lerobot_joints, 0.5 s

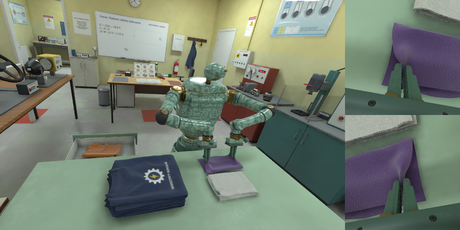R joints 89 34 -95 116 -153 97 57, 489 -104 826, 33 3 -94, 0 -100 -3, 5. L joints 102 30 -109 117 -141 84 69, 480 98 827, 29 -3 -96, 1 -100 3, 6. Torso joints 245. Base. Camera 1167 -595 1459, -87 28 -41, 25 96 13
{"right_j1.pos": 89.2, "right_j2.pos": 33.8, "right_j3.pos": -94.8, "right_j4.pos": 116.4, "right_j5.pos": -153.4, "right_j6.pos": 96.9, "right_j7.pos": 57.3, "right_grip.pos": 5, "left_j1.pos": 102.3, "left_j2.pos": 30.5, "left_j3.pos": -109.3, "left_j4.pos": 116.6, "left_j5.pos": -140.8, "left_j6.pos": 84.4, "left_j7.pos": 69.2, "left_grip.pos": 5, "t1.pos": 245.1, "forward.pos": 0.0, "left.pos": 0.0, "turn_left.pos": 0.0}

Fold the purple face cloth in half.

{"right_j1.pos": 88.4, "right_j2.pos": 33.7, "right_j3.pos": -100.4, "right_j4.pos": 118.9, "right_j5.pos": -160.3, "right_j6.pos": 93.6, "right_j7.pos": 64.6, "right_grip.pos": 6, "left_j1.pos": 99.6, "left_j2.pos": 29.9, "left_j3.pos": -112.3, "left_j4.pos": 119.4, "left_j5.pos": -150.7, "left_j6.pos": 84.5, "left_j7.pos": 75.8, "left_grip.pos": 7, "t1.pos": 246.0, "forward.pos": -0.1, "left.pos": 0.1, "turn_left.pos": 0.0}
